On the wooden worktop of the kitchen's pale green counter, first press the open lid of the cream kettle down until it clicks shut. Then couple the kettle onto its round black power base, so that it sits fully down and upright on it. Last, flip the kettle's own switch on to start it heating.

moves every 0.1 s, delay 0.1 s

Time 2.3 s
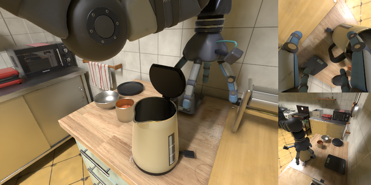C529 R540546333500600500421500562150t500414647i586500647m500586647r414500647e485501300

hold
R506494505500498500500
R516486512500496499500
R521478520501491499500
R519473525501486499500
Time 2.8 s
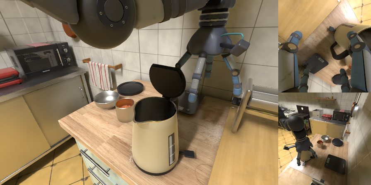C529 R545542336501600500419500558150t500414647i586500647m500586647r414500647e488497302

R515471528501483499500
R511472528501482498500
R509473527500482498500
R508472527500481498500
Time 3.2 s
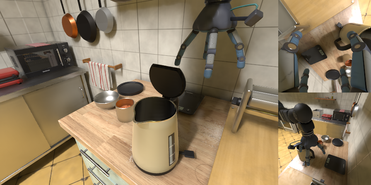C529 R551530349502600502406502535150t500414647i586500647m500586647r414500647e495482310

R507472526500484499500
R504475523500487500500
R502482516500492500500
R501493506
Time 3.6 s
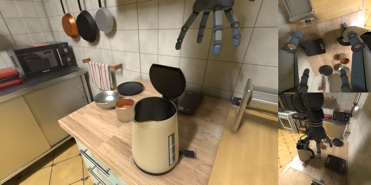C529 R554518359503600502401503513150t500414647i586500647m500586647r414500647e498463317

hold
hold
hold
Rt500508503i496500502m500496502r504500502
Rt500537510i481501507m500481507r519501507
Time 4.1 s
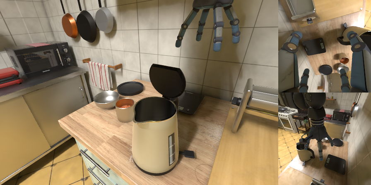C529 R554517360503600502401503512150t500414647i586500647m500586647r414500647e499458318

Rt500569507i458503510m499458510r542502510
Rt500591489i447504507m499447507r553503507
Rt500578476i451503502m499451502r549502502
Rt500546478i469502499m500469499r531501499
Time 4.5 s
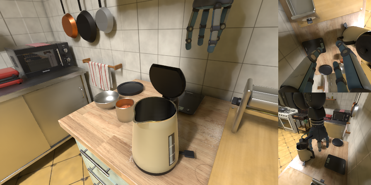C529 R554517360503600502401503512056t500480655i552503656m499552656r448502656e499458318

Ri494501500m500494500r506500500
Ri497500499m500496499r503500499
Rt500498501i495498492m500490491r505499491
Rt500489506i492497475m501489473r508498474
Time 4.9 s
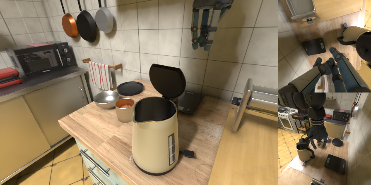C529 R554517360503600502401503512000t500522637i525504656m499529656r475503656e499459318

Rt500479511i499496458m501492457r501498458
Rt500482509i505497464m501498459r494498463
Rt500485507i508499477
Rt500494501m500503491r496499492
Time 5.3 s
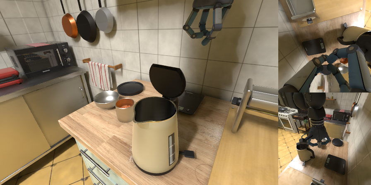C529 R554517360503600502401503512000t500506645i517500618m500520620r483501617e499459318

Rt500496501i503500497m500503497r497500497
Rt500497502i502500498m500501498
B495500500
B483501500
